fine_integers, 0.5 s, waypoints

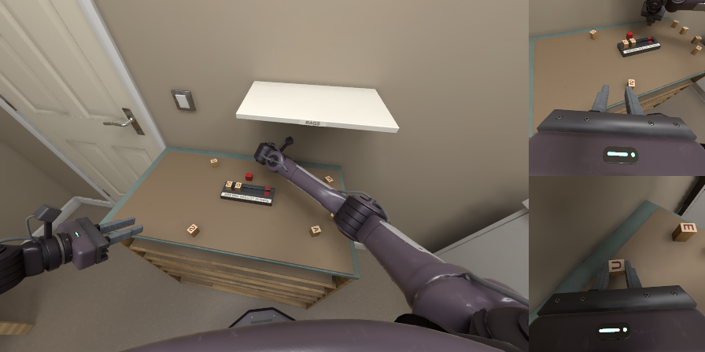R 695 -188 922, 35 -64 -68, -88 -48 1, 27. L 383 319 1047, 63 -52 -58, -64 -77 0, 29. Base. Camera 134 -5 1480, 67 -6 -74, -9 -100 0
69451,-18769,92249,21980,-13010,9515,2711,38341,31925,104693,23873,-8706,12407,2893,0,0,0

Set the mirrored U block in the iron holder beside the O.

68920,-17617,98240,23212,-11553,10030,2212,38342,31930,104692,23876,-8708,12405,2893,-4,10,0
